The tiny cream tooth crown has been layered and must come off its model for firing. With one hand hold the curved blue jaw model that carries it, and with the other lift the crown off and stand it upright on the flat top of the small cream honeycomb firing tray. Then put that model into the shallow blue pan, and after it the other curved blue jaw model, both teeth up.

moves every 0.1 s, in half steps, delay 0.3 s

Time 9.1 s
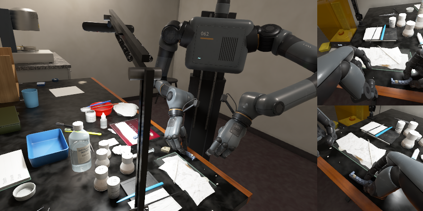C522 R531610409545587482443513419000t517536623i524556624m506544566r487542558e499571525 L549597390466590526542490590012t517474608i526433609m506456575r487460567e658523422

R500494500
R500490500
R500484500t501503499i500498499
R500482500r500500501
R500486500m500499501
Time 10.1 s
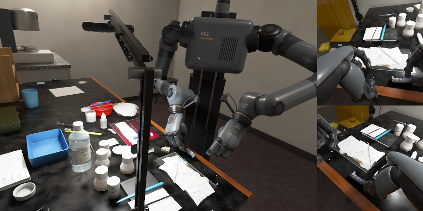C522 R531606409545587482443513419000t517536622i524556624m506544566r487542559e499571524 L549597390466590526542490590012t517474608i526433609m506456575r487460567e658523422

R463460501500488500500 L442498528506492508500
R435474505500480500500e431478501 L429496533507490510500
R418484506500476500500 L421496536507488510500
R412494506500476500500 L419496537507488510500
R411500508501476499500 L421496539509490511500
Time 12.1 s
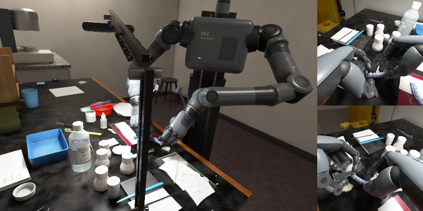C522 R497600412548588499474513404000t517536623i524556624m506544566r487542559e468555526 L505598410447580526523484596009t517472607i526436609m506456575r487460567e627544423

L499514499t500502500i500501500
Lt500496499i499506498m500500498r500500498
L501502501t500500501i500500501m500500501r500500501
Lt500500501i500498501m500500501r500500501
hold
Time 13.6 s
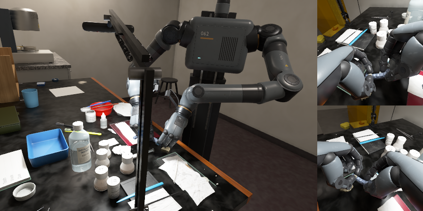C522 R496600412548588499474513404000t517536623i524556624m506544566r487542559e468555526 L504603408458589517516489598000t517462608i525443609m506456575r487460567e617543422

Lt501497498m500500497r500500497
Lm500500497r500500497
Lm500500497r500500497
Lt501498499i500502499r500500499
Lt500499500i500501500m500500501r500500501
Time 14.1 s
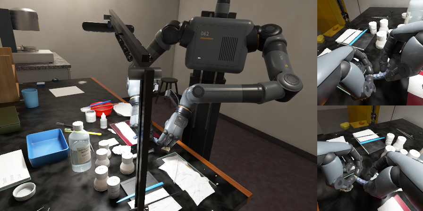C522 R496600412548588499474513404000t517536623i524556624m506544566r487542559e468555526 L504603408458589517516489598000t517464608i525446609m506456570r487459562e617543422

Lt500501500i500499500
Lt500502500i500498500
Lt500503500i500497500
Lt500504500i501495500m500500501r500500501
Lt500502500i500495500m500500503r500500503
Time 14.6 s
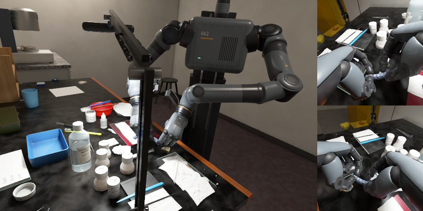C522 R496600412548588499474513404000t517536623i524556624m506544566r487542559e468555526 L504603408458589517516489598000t517464608i525445609m506456570r487460562e617543422

Rt500504499i500497500m500500501 Lm500500504r500500503
Lr500500503
Lm500500502r500500502
hold
hold
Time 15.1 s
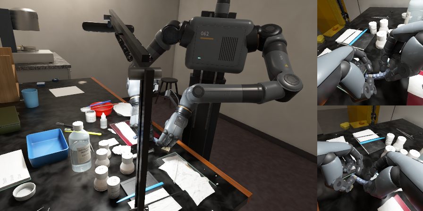C522 R496600412548588499474513404000t517536623i524556624m506544566r487542559e468555526 L504603408458589517516489598003t517468608i525439609m506456573r487460565e617543422

hold
hold
L500502500
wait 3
Lt500495500i499506500
hold
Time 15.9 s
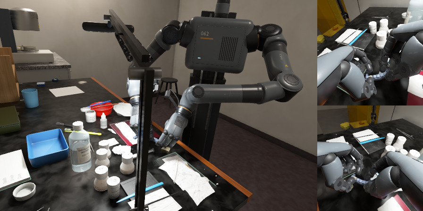C522 R496600412548588499474513404000t516537623i524556625m506544567r487542559e468555526 L504603408458589517516489598003t517468608i525439609m506456574r487460566e617543422

Li499506499
Lt500497500i499506499
Rt502504499i500496498 Lt500497500
Lt500500499i500501499
Lt501498498i500502498m500500498r500500498
Lm500500497r500500497
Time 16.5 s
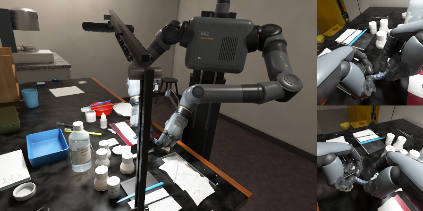C522 R496600412548588499474513404000t516537623i524556625m506544567r487542559e468555526 L504603408458589517516489598000t517463608i524447609m506456574r487460566e617543422

Lt501497499i500503499
Lm500500497r500500497
Lm500500497r500500497
Lm500500497
hold
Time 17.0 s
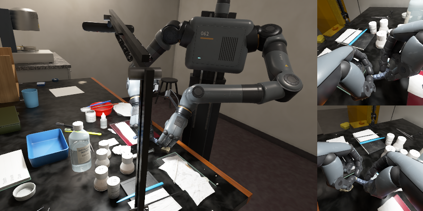C522 R496600412548588499474513404000t517537623i524556624m506544567r487542559e468555526 L504603408458589517516489598000t517463608i524448609m506456572r487460563e617543422

Lt500498499i500501499
Lt500500499i500501500m500500501r500500501
Lt500501500i500499500
Lt500502500i500498500
Lt500503500i500497500m500500501
Lt500504500i500496500
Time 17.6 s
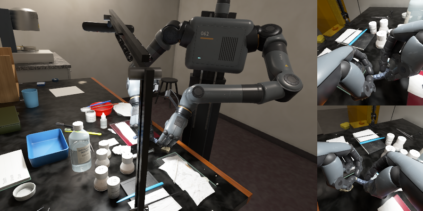C522 R496600412548588499474513404000t517537623i524556624m506544567r487542559e468555526 L504603408458589517516489598000t517463608i524448609m506456569r487460561e617543422

Lt500504500i500494500m500500502r500500502
Lt500502500m500500503r500500503
Lm500500504r500500504
hold
Li500499500m500500502r500500502
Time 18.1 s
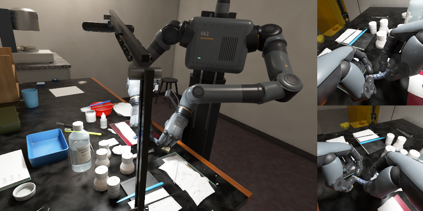C522 R496600412548588499474513404000t517537623i524556624m506544567r487542559e468555526 L504603408458589517516489598001t517467608i525443609m506456570r487460562e617543422

hold
hold
L500502500
hold
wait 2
Lt500495500i499505500
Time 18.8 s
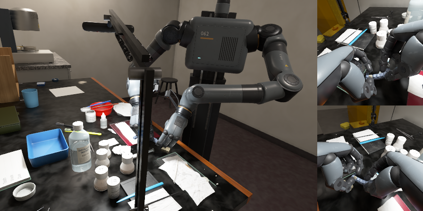C522 R496600412548588499474513404000t517537623i524556624m506544567r487542559e468555526 L504603408458589517516489598004t517468608i525439609m506456575r487460566e617543422

hold
hold
Lt500497500i499505500
Lt500497500i499505500
Lt500497500
Lt501499498i500501498
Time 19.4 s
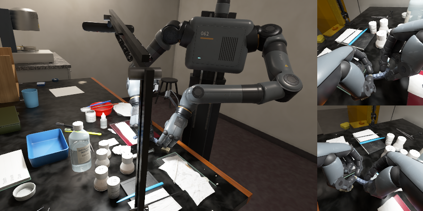C522 R496600412548588499474513404000t517537623i524556624m506544567r487542559e468555526 L504604408458589517516489598000t517464608i525444609m506456575r487460566e617543422

Lt501498497i500502497m500500497r500500497
hold
Lt501495499i500504499m500500497r500500497
Lm500500497r500500497
hold
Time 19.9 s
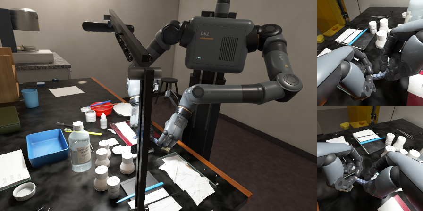C522 R496600412548588499474513404000t517537623i524556624m506544567r487542559e468555526 L504604408458589517516489598000t517464607i525446609m506456573r487460565e617543422

Li500505497m500500497r500500497
L500498500
L500496500
L500492500e504504501
L500490500
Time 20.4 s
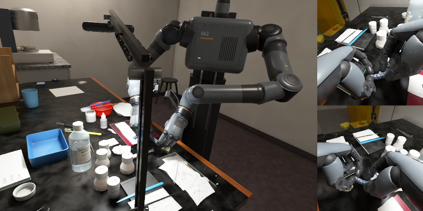C522 R496600412548588499474513404000t517537623i524556624m506544567r487542559e468555526 L504604408458589517516489598000t517463608i525446610m506456569r487460561e617543422

L501486501
L500484500m500500499r500499500
L500482500t500498499
L500482500
hold
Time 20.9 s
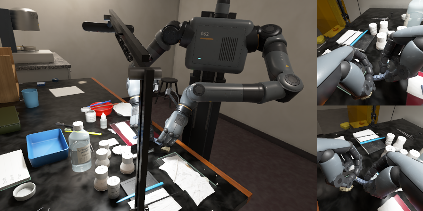C522 R496600412548588499474513404000t517537623i524556624m506544567r487542559e467555526 L504601408458589517516489598000t518461607i524449608m506456568r487460560e618543422

hold
L501500501501500501500
L504500504505502507500t500500499i500499500
L507500507506504514500t500506500i501493501m500500504r500501503
L510502510509506517500t500511501i501487501m500500506r500501505
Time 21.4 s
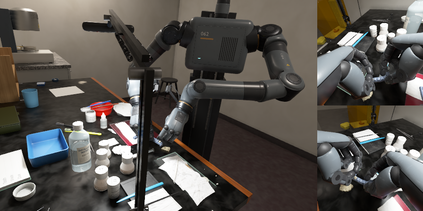C522 R496600412548588499474513404000t517537623i524556624m506544567r487542559e467555526 L504598408458589517516489598000t517461607i524449608m506456567r487459560e618542421

L510502510511506518500t500513502i501486501m500499506r500500506
L509502508511506518500m500500504r500500504
L507502510511506518500t500504499
Lt500501499
L503500503
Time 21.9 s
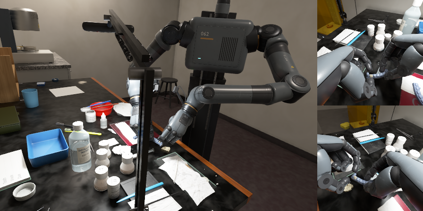C522 R497600412548588499474513404000t517537623i524556624m506544567r487542559e467555526 L506598410448581526522484596009t517472608i526436609m506456573r487459565e625544422

hold
hold
L494506492494498500500t500497500i500503500
L489514485486494501500t500499500i500501500
L489520485483494501500t500497499i500503499m500500498r500500498
L491522489484494499500t500497500i500503500m500500501r500500501
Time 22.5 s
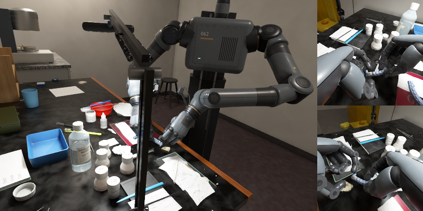C522 R496600412548588499474513404000t517537623i524556624m506544567r487542559e467555526 L506598411443577530525482595012t517474608i526433609m506457575r487460566e629545424

L493520496t500499499i500502499m500499500r500500499
L496514499t500500501i500501500m500500501r500500501
Lt500501500i500501500
L500502500t500499500i500502500m500500498r500500498
Lt500501500i500500501m500500501r500500501
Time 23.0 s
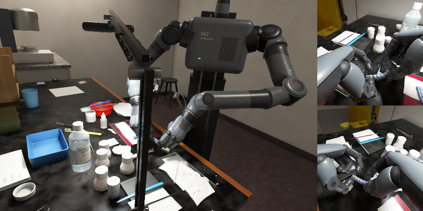C522 R496600412548588499474513404000t517537623i524556624m506544567r487542559e467555526 L504603408442580518521493597007t517470607i525437609m506456575r487460566e625548426

Lt500497499i500502499m500500499r500500499
Lt500498500i500502500m500500501r500500501
Lt500496500i500505500r500500501
Lt500497501m500500501
Lt500497500i500504500
Lt500497500i500505500
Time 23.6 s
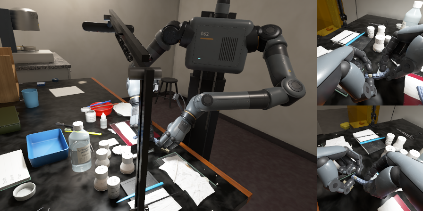C522 R496600412548588499474513404000t517537623i524556624m506544567r487542559e467555526 L503604408442580518521493597005t517469607i525439608m506456574r487460566e625548426

Lt500497500i500505500
Lt500501500i500500499
Lt501498499i500502498m500500498r500500498
Lt501497498i500503498m500500497r500500497
Lt500496499m500500497r500500497
